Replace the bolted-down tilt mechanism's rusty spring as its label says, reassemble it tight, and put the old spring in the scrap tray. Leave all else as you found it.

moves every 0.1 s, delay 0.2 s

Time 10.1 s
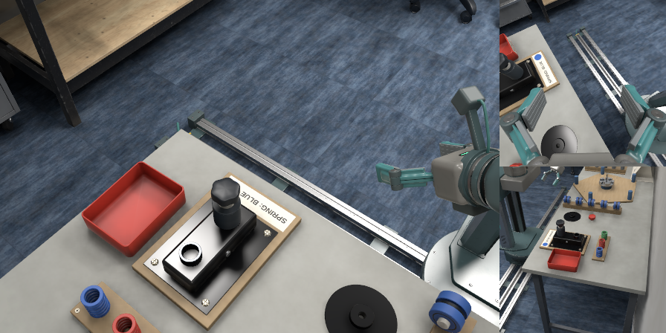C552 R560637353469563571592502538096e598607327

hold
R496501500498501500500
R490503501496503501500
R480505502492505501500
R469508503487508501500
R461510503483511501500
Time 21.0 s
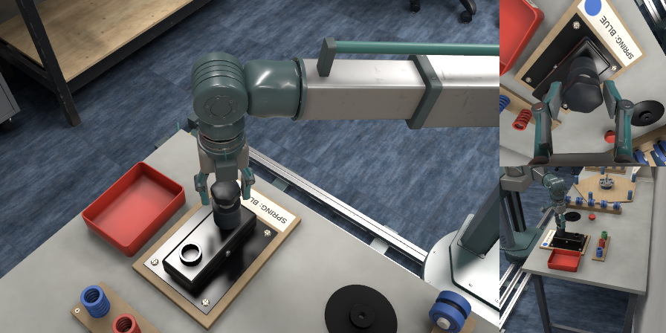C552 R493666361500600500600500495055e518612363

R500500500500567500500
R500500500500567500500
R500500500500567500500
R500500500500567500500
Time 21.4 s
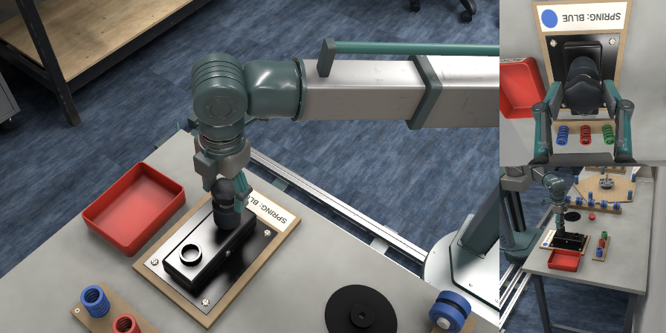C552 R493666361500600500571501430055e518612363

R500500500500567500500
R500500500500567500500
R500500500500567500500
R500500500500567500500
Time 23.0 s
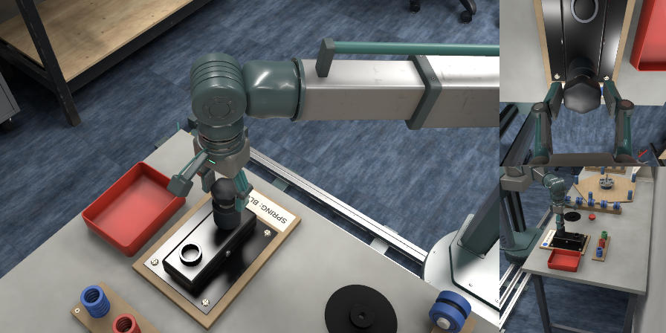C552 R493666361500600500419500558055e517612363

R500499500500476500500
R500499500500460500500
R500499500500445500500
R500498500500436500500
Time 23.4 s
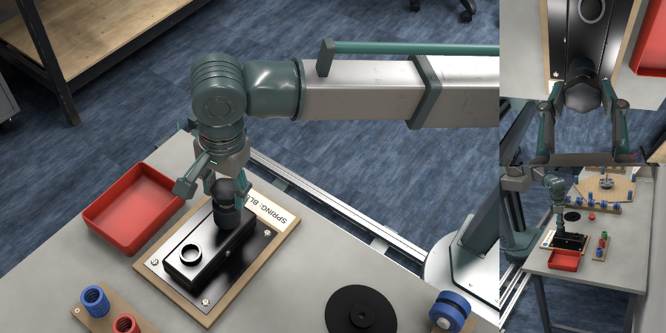C552 R493666360500600500411500545047e517612363

R500498500500434500500
R499498500499433500500
R499498500500433500500
R499498500500433500500
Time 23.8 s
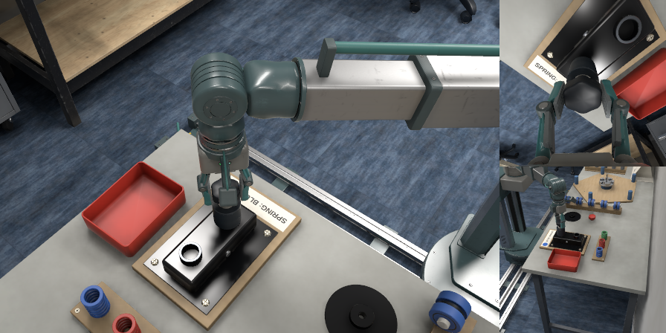C552 R493666360500600501406500465047e518612363

R499498500500433500500
R499498500500433500500
R499498500500433500500
R499498500500433500500
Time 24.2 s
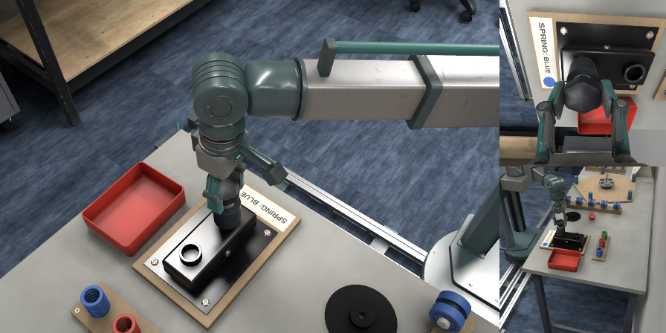C552 R493666360500600500463500407047e518612363

R499498500500432500500
R499498500500432500500
R499498500500433500500
R499498500500433500500
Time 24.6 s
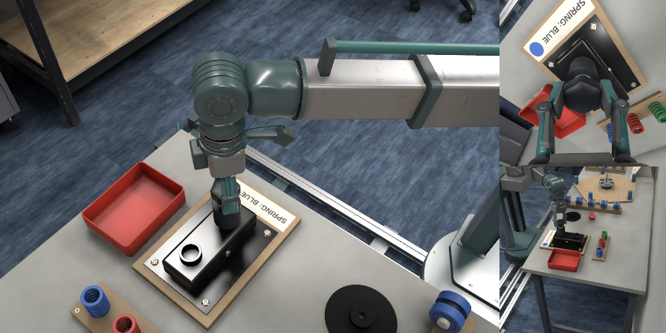C552 R493666361500600500534500406047e518612363

R499498500500433500500
R499498500500433500500
R499498499500433500500
R499498499500433500500
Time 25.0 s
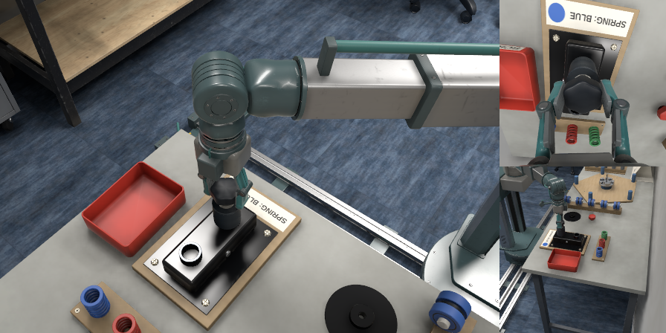C552 R493666361500600500596500472047e518612363

R500498499500433500500
R500498500500433500500
R500498500500432500500
R500498500500432500500
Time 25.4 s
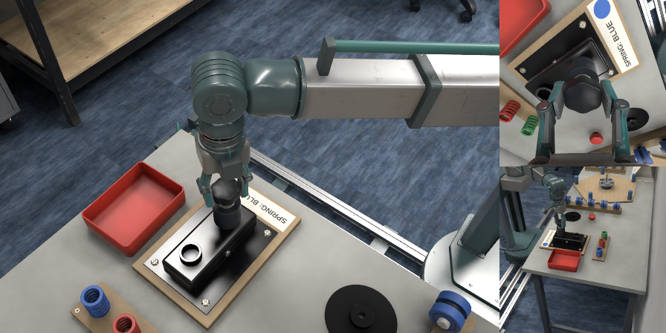C552 R493666361500600500585500552047e518611363

R500498500500436500500
R500498500500456500500
hold
hold
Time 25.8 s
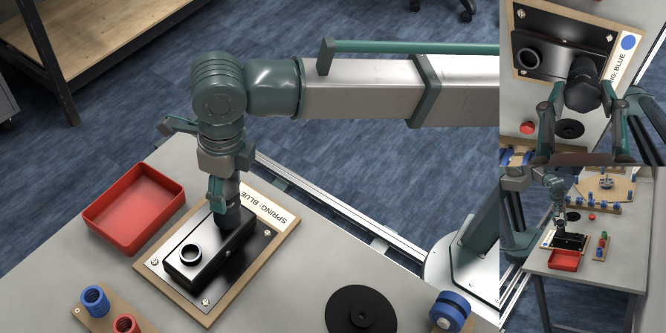C552 R493666361500600500521500598047e517611363

hold
R500498500
R500498500500500500510
R500498500500502500508
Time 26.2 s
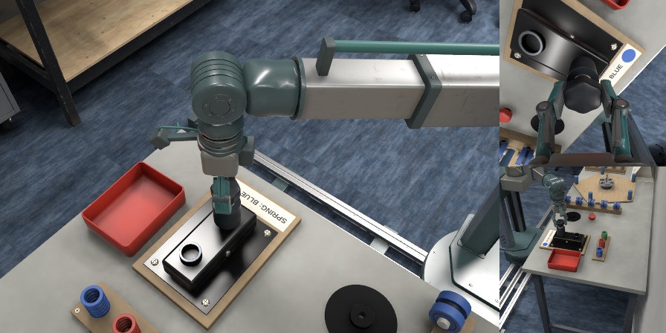C552 R493666361500600500511500599047e517611363

R500498500500506500500
R500500500500521500500
R500501500500537500500
R500501500500552500500
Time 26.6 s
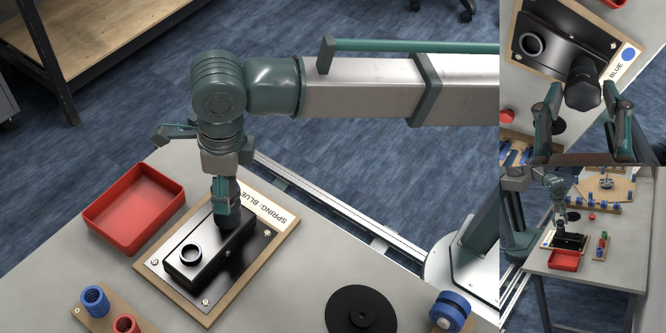C552 R493665361500600500516500599055e517611363

R500502500500560500500
R500502500500565500500
R500501500500567500500
R500500500500567500500
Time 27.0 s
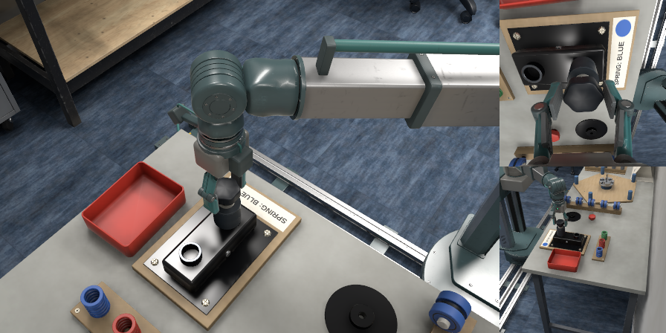C552 R493666361500600500578500562055e517611363

R500500500500567500500
R500500500500567500500
R500500500500567500500
R500500500500567500500
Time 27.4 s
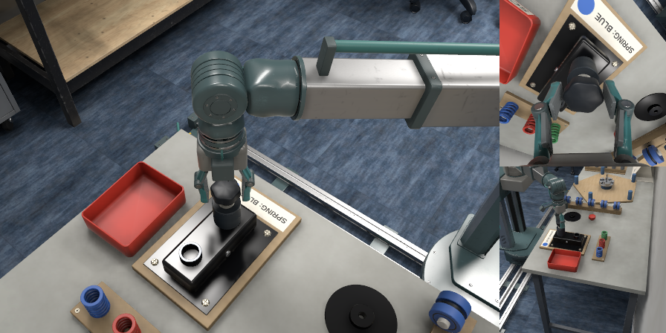C552 R493666361500600500599500483055e518612363

R500500500500567500500
R500500500500567500500
R500500500500567500500
R500500500500567500500
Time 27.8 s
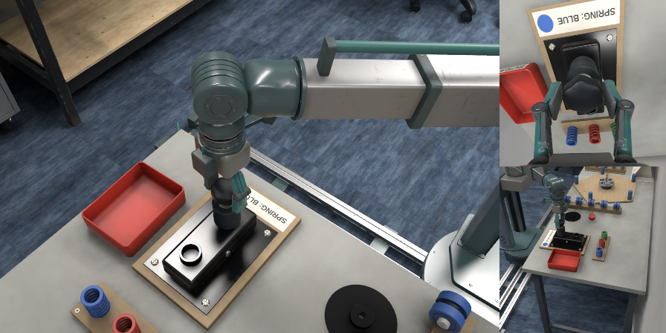C552 R493666361500600500554500416055e518612363

R500500500500567500500
R500500500500567500500
R500500500500567500500
R500500500500567500500
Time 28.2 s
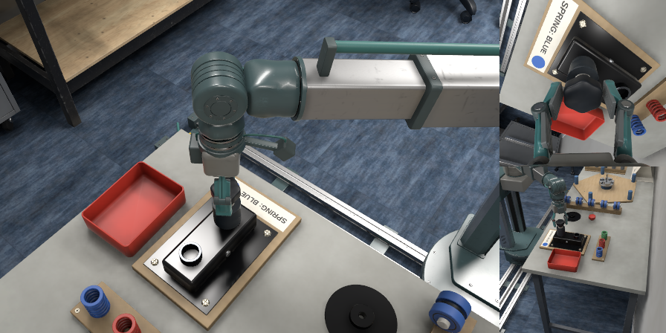C552 R493666361500600500484500401055e518612363

R500500500500567500500
R500500500500567500500
R500500500500567500500
R500500500500567500500
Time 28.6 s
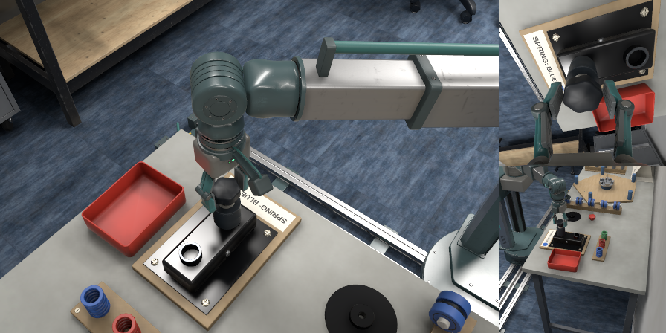C552 R493666361500600501416500445055e517612363

R500500500500566501500
R500500500500562501500
R500500500500554500500
R500500500500535500500
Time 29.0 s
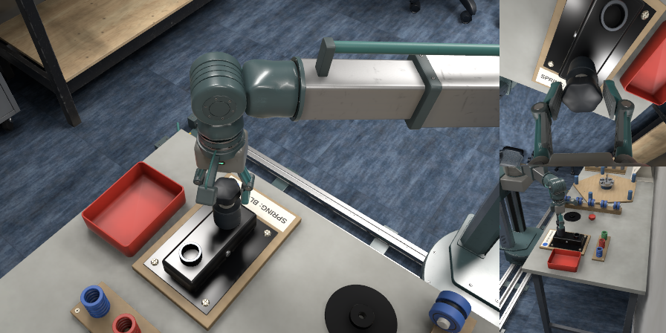C552 R493666361500600500403500524055e517612363

R500500500500517500480
R501500500500503500500
R500500500500495500500
R500499500500484500500
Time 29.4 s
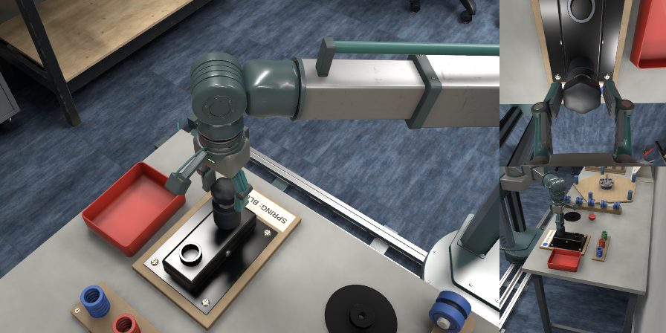C552 R493666361500600500420500561053e517612363

R500499500500472500500
R500499500500457500500
R500498500500444500500
R500498500500436500500
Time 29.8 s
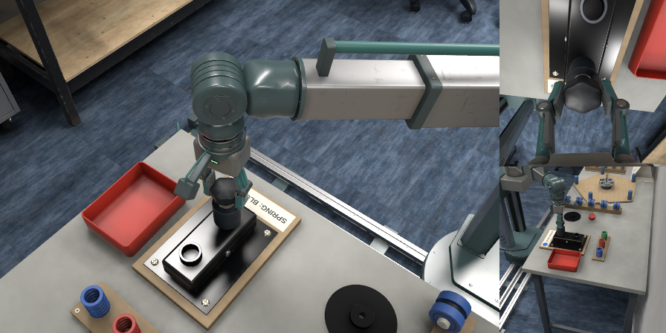C552 R493666360500600500406500534047e517612363

R499498500500434500500
R499498500500433500500
R499497500500433500500
R499497500500433500500
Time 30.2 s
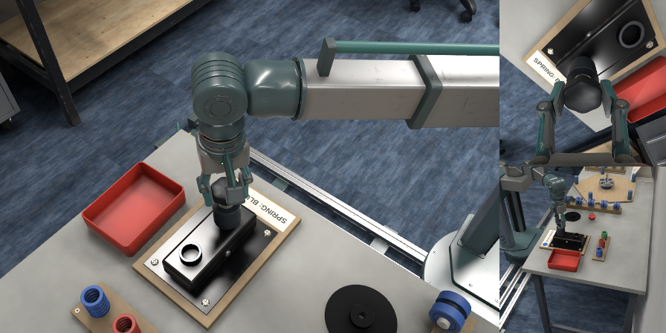C552 R493666360500600500410500456047e518611363

R499497500500433500500
R499497500500433500500
R499497500500433500500
R499497500500433500500
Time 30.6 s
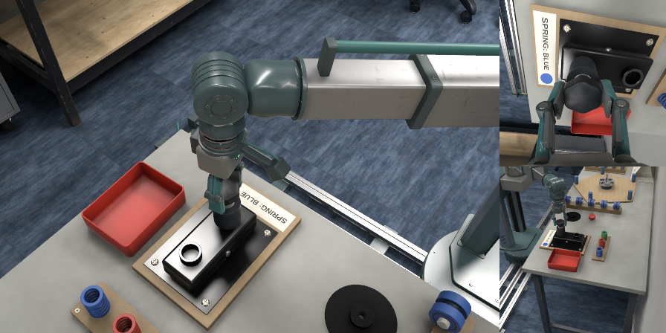C552 R493666361500600500473500404047e518611363

R499497500500432500500
R499497500500432500500
R499498500500433500500
R499498500500433500500
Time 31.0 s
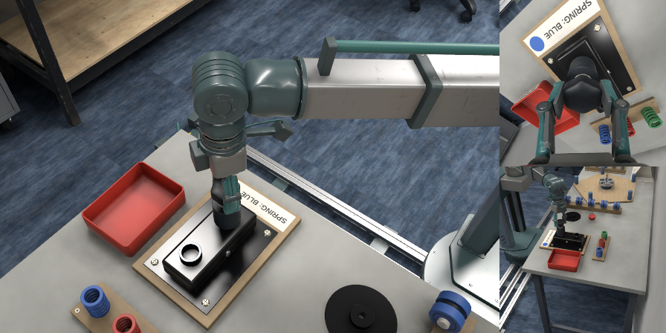C552 R493666361500600500553500415047e518611363

R499498500500433500500
R499497500501433500500
R499497500501433500500
R499497500500433500500
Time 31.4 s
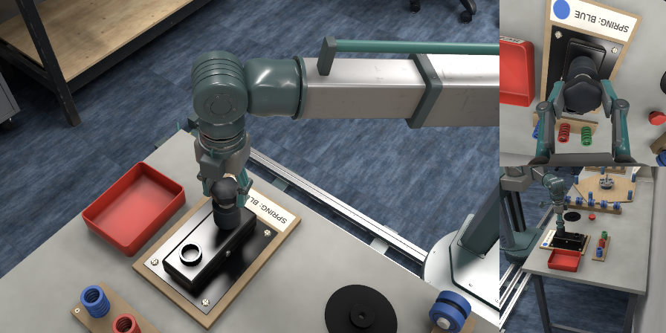C552 R493666361500600500598500482047e518611363

R499497500500433500500
R500497500500433500500
R500497500500432500500
R500497500500432500500
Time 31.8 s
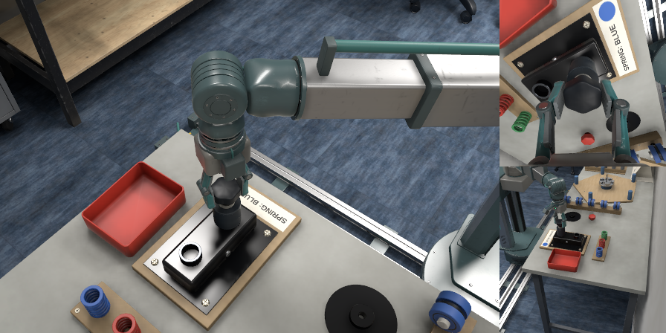C552 R493665361500600500579500561047e518611363

R500498500500436500500
R500498500500456500500
hold
hold
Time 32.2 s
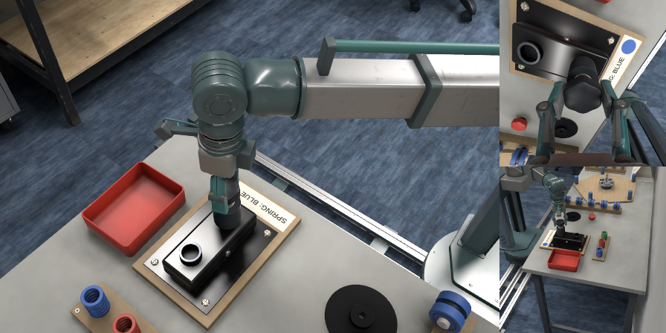C552 R493665361500600500516500599047e518611363

hold
hold
R500498500500502500510
R500498500500506500508
R500498500500520500500
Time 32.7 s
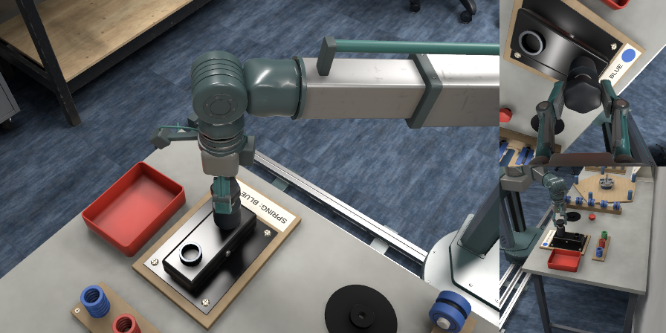C552 R493665361500600500511500599047e518611363

R500499500500536500500
R500501500500552500500
R500502500500561500500
R500501500500565500500
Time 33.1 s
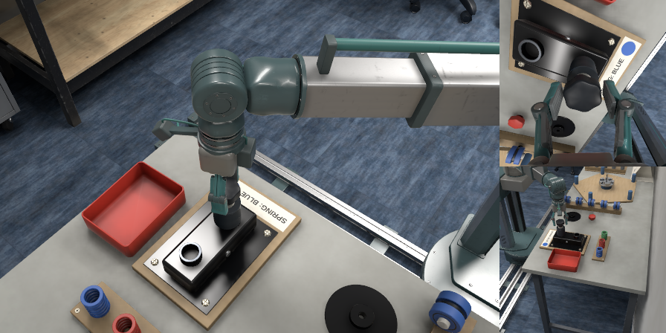C552 R493665361500600500532500595055e517611363

R500501500500567500500
R500501500500567500500
R500501500500567500500
R500500500500567500500
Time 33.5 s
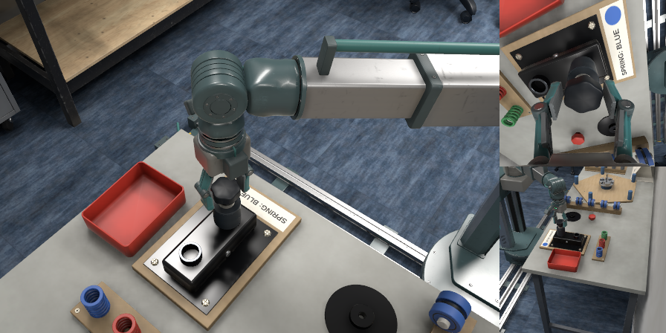C552 R493665361500600500589500545055e518611363

R500500500500567500500
R500500500500567500500
R500500500500567500500
R500500500500567500500
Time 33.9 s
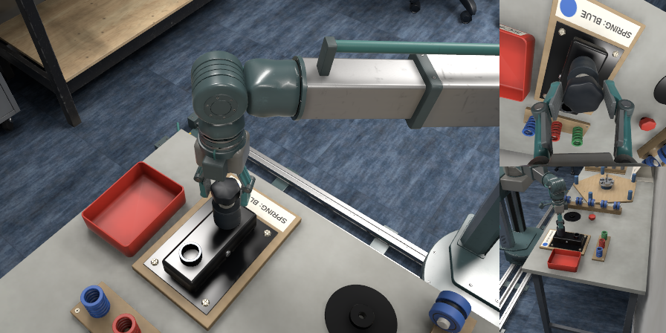C552 R493666361500600500593500464055e518611363

R500500500500567500500
R500500500500567500500
R500500500500567500500
R500500500500567500500
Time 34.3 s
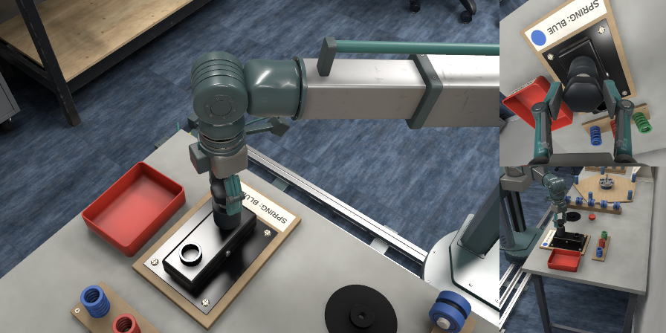C552 R493666361500600500526500403055e518611363

R500500500500567500500
R500500500500567500500
R500500500500567500500
R500500500500567500500
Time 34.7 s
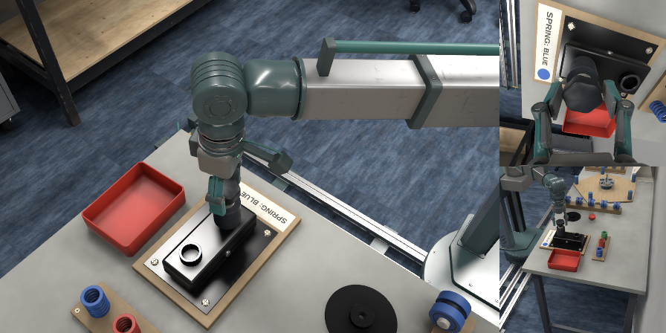C552 R493666361500600500446500416055e517611363

R500500500500567500500
R500500500500567501500
R500499500500566501500
R500499500500562500500
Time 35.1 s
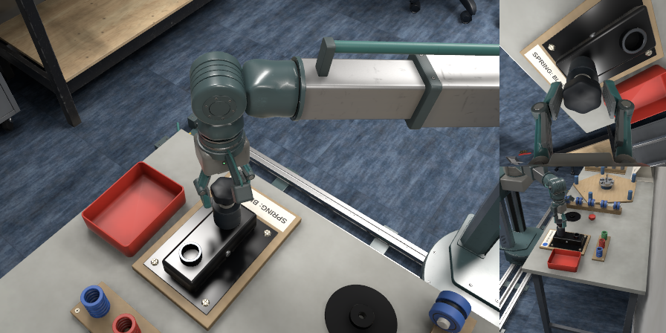C552 R493666361500600500401500484055e517611363

R500500500500553500500
R500500500500535500500
R500500500500516500480
R500500500500503500500
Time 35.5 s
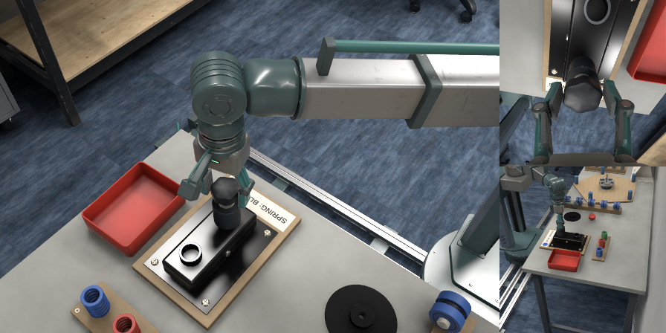C552 R493665361500600500412500548055e517611363

R500500500500495500500
R500500500500485500500
R500499500500473500500
R500499500500457500500
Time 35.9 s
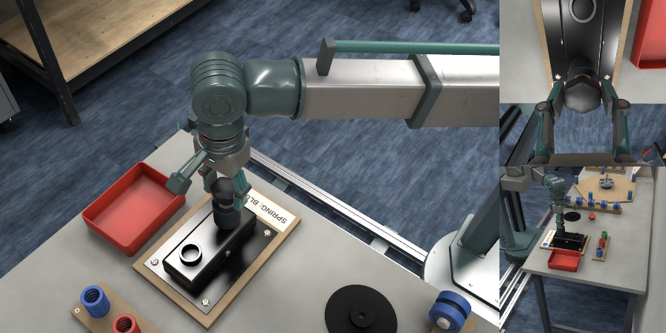C552 R493665360500600500418500557047e517611363

R500498500500444500500
R500498500500437500500
R500498500500434500500
R499498500500433500500
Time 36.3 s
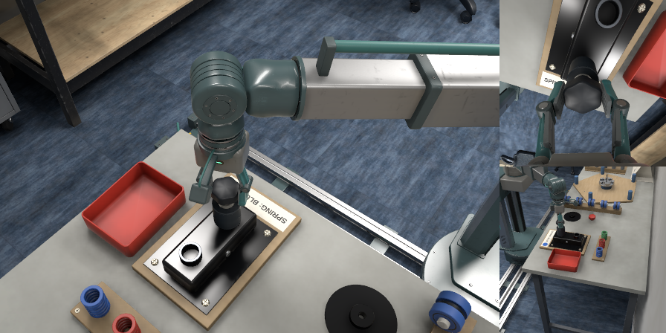C552 R493665360500600500401500515047e517611363

R499498500500433500500
R499498500500433500500
R499498500500433500500
R499498500500433500500
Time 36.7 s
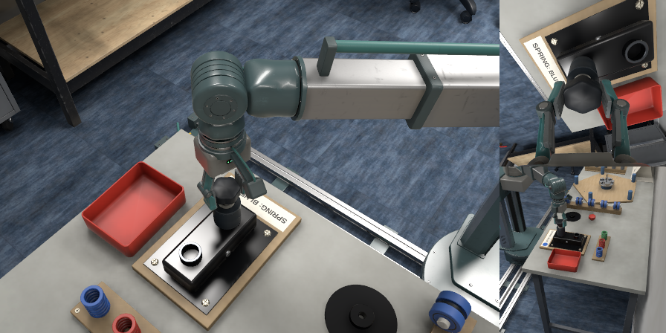C552 R493665360500600500422500438047e518611363

R499498500500433500500
R499498500500433500500
R499498500500432500500
R499498500500432500500
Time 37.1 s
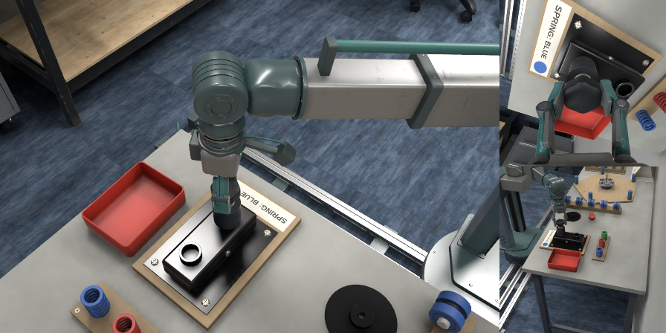C552 R493665361500600500503500400047e518611363

R499498500500433500500
R499498500500433500500
R499498500500433500500
R499498500500433500500
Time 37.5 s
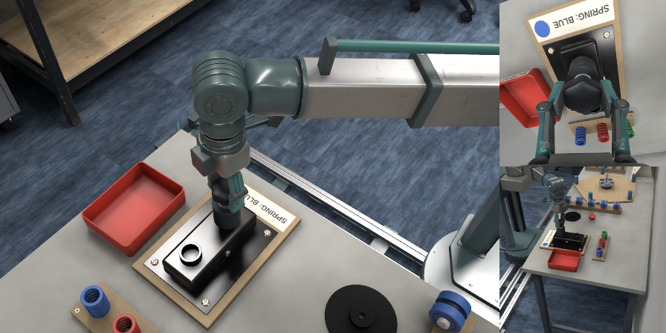C552 R493665361500600500576500436047e518611363

R499498500500433500500
R499498500500433500500
R500498500501433500500
R500498500501433500500
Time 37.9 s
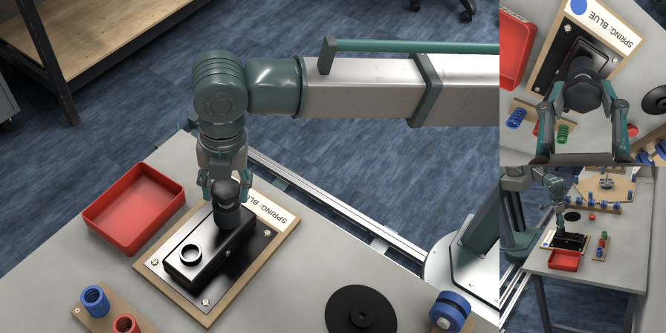C552 R493665361500600500599500513047e518611363

R500498500500432500500
R500498500500432500500
R500498500500436500500
R500498500500456500500
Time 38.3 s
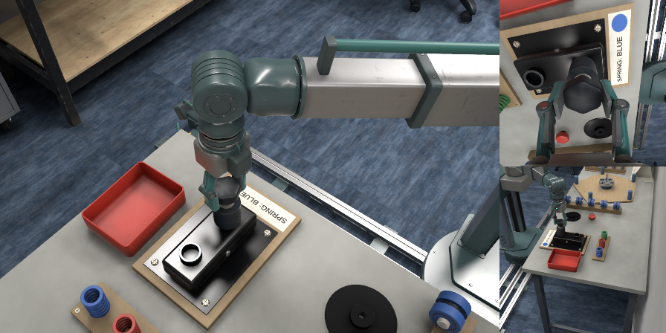C552 R493665361500600500557500582047e518611363

hold
hold
hold
hold
